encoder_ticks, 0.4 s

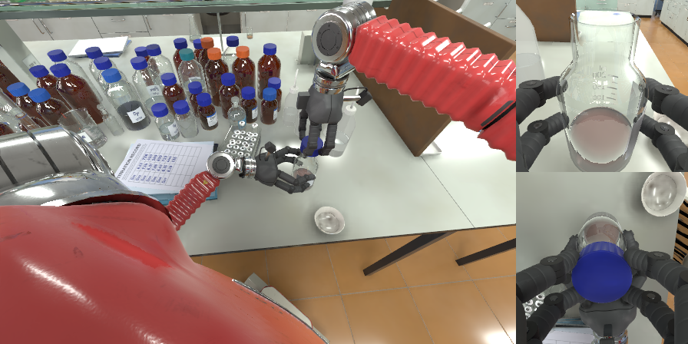R joints 92 -12 -87 70 89 -93 -141, 449 181 1026, 0 0 -100, -74 -68 0, 36, tips 19 -26 146, 18 26 146, -18 25 146, -18 -25 146. L joints -15 15 8 122 -105 50 -146, 450 181 916, 71 -67 -22, -69 -73 0, 60, tips 19 38 146, 18 -37 146, -18 -38 146, -18 38 146. Torso joints 475. Camera 82 48 1391, 47 39 -80, 64 -77 0
3099,1910,1062,2839,3058,990,445,36,19,-26,146,18,26,146,-18,25,146,-18,-25,146,1879,2224,2134,3437,853,2614,384,60,19,38,146,18,-37,146,-18,-38,146,-18,38,146,475

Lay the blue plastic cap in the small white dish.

3105,1991,1078,2965,3068,971,491,20,17,-8,140,20,0,136,-16,2,138,-16,-2,138,1815,2237,2210,3468,911,2614,363,45,18,5,136,19,10,128,-18,10,127,-17,-9,128,472
